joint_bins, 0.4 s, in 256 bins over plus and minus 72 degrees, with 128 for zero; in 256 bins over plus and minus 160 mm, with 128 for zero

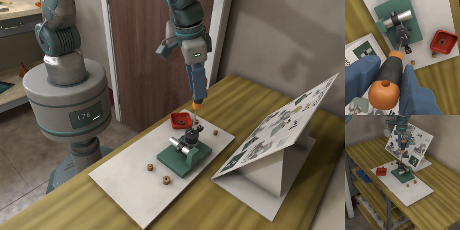R joints -9 26 82 12 64 -53, 632 142 259, 10 21 -97, -84 54 3, 32. Torso joints 130. Base. Camera 978 -272 585, -56 54 -62, 66 75 5

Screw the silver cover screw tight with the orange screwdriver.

120 124 133 107 117 229 62 128 128 128 128
